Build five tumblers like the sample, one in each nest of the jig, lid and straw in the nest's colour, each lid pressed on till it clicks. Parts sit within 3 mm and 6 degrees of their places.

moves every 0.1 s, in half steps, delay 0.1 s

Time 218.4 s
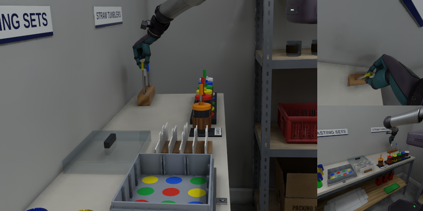C515 R478556628500600500419500558002t515534624i516557625m507544566r490541559l479541553e537484536

R588432427499508498500e518456396
R601444416500508500500e527462387
R609452410500508500500e535462385
R612456408499510498500e543468387
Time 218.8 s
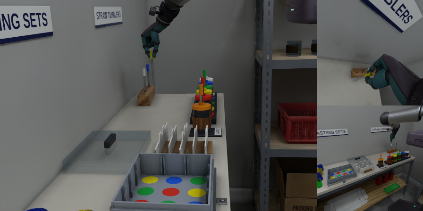C515 R490545618500600500421500561002t515534624i516557626m507544566r490542558l478541553e540477521

R612458408497510499500e548468389
R612458408499510498500
R613460410499510498500
R612460408499510498500e573468394
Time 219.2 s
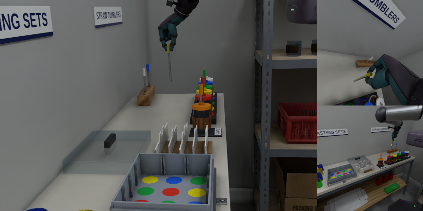C515 R507538603500600500424500565002t515534624i516557626m507544566r490542558l478541553e547471502

R615462409499510498500
R608470412499508498500
R601482420499506498500
R580498438499504498500
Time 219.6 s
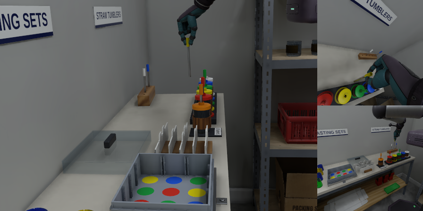C515 R525532588500600500428500569002t515534624i516557626m507544566r490542558l478541553e560466486

R553514459499504498500e550506458
R530520480
R514516493
hold
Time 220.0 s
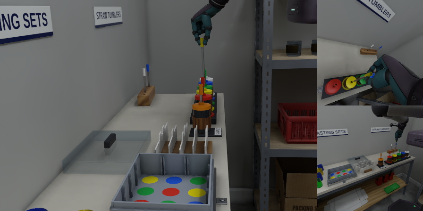C515 R535533579501600500429500571002t515534624i516557626m507544566r490542558l478541553e569466477

R503502501
hold
hold
hold
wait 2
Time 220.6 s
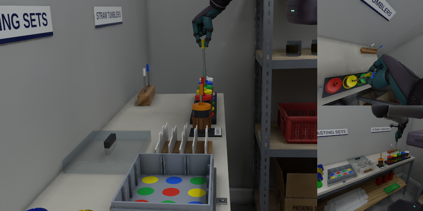C515 R535534579501600500430501571002t515534624i516557626m507544566r490542558l478541553e570466477

hold
hold
R504500503
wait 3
R504500503503500505500
R505500504506500508500
R505510504
R505520504
